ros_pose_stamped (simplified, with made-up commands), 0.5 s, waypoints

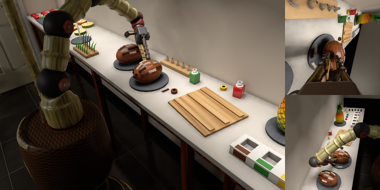R 535 168 954, -21 -81 -55, 7 -58 81, 18. Base. Camera 40 -921 1510, 31 77 -55, 89 -44 -11
pose: {position: {x: 0.5354, y: 0.1680, z: 0.9542}, orientation: {x: 0.881, y: -0.015, z: -0.108, w: 0.460}}
gripper: {position: 0.0178}
base: {forward: 0.0000, left: 0.0000, turn_left: 0.000}

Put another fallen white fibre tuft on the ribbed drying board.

pose: {position: {x: 0.5163, y: 0.1862, z: 0.9686}, orientation: {x: 0.922, y: 0.018, z: -0.085, w: 0.376}}
base: {forward: 0.0000, left: 0.0001, turn_left: 0.000}
